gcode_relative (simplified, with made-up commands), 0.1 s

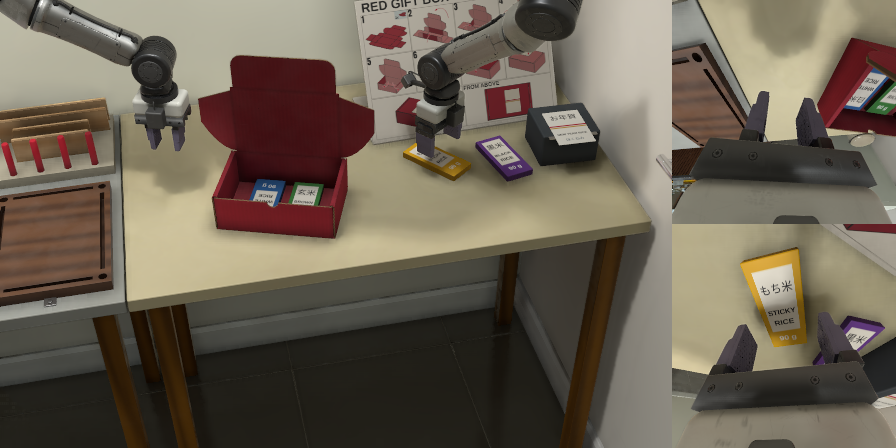R 296 -271 59, 0 0 -100, 82 -57 0, 76. L 130 245 142, 0 0 -100, -3 -100 0, 36. Base. Camera -1354 -324 1216, 76 13 -64, 14 -99 -3

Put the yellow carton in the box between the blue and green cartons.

T1 G91 G1 X0.3 Y-0.3 Z-6.0 A0.0 B0.0 C0.5 S72.0
